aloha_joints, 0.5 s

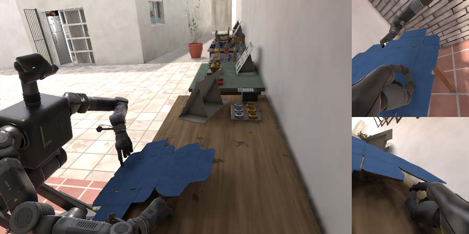R joints 66 31 -42 44 127 -59 -86, 695 -198 -14, 30 55 -78, 37 68 63, 0, tips 33 78 94, 29 110 122, 6 40 64, -10 37 58, -22 37 55. L joints 60 57 -64 134 56 -49 15, 397 82 0, 11 -18 -98, -51 84 -21, 0, tips 33 -78 94, 29 -108 121, 5 -40 64, -10 -38 59, -22 -38 54. Torso joints 169. Base. Camera 910 -784 664, -22 88 -42, 97 21 -8
[1.039, 0.998, -1.117, 2.335, 0.982, -0.863, 0.265, 0.00, 0.033, -0.078, 0.094, 0.029, -0.108, 0.121, 0.005, -0.040, 0.064, -0.010, -0.038, 0.059, -0.022, -0.038, 0.054, 1.145, 0.539, -0.739, 0.776, 2.208, -1.029, -1.501, 0.00, 0.033, 0.078, 0.094, 0.029, 0.110, 0.122, 0.006, 0.040, 0.064, -0.010, 0.037, 0.058, -0.022, 0.037, 0.055, 0.169, 0.000, 0.000, 0.000]

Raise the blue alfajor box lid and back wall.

[1.068, 0.860, -1.075, 2.380, 0.770, -1.131, 0.618, 0.00, 0.033, -0.078, 0.094, 0.029, -0.109, 0.121, 0.005, -0.040, 0.064, -0.010, -0.038, 0.059, -0.022, -0.037, 0.055, 1.145, 0.540, -0.740, 0.777, 2.208, -1.029, -1.501, 0.00, 0.033, 0.078, 0.095, 0.029, 0.110, 0.121, 0.006, 0.040, 0.065, -0.010, 0.037, 0.058, -0.022, 0.037, 0.055, 0.169, 0.000, 0.000, 0.000]
